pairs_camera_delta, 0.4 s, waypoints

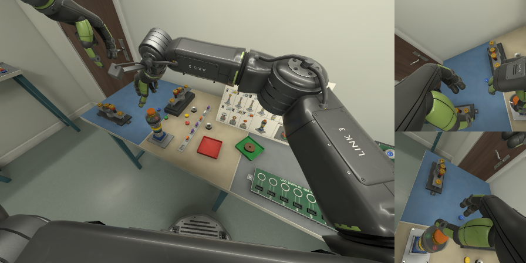R -180 -120 499, -2 63 78, -69 -57 45, 48, tips 55 42 118, 26 109 121, 6 100 129, -10 41 89, -18 39 69. L -269 -215 387, 0 64 77, -11 77 -63, 44, tips 16 -17 124, 23 -76 125, 6 -76 125, -10 -40 66, -21 -39 60. Base. Head 6 50. Camera 545, 0 -63 -77

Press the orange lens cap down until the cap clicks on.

R: position x=+0 y=+0 z=+0 grip=-19 thumb thumb_x=+7 thumb_y=+59 thumb_z=-43 index index_x=+0 index_y=+34 index_z=-23 middle middle_x=-2 middle_y=+48 middle_z=-22 ring ring_x=-6 ring_y=+92 ring_z=+19 little little_x=-22 little_y=+81 little_z=+19 | L: position x=+0 y=+0 z=+0 rotation rx=+0.0 ry=-0.1 rz=+0.1 thumb thumb_x=+0 thumb_y=+0 thumb_z=+0 index index_x=+0 index_y=+0 index_z=+0 middle middle_x=+0 middle_y=+0 middle_z=+0 ring ring_x=+0 ring_y=+0 ring_z=-1 little little_x=+0 little_y=+0 little_z=+0 | base forward=+0 left=+0 turn_left=+0.0
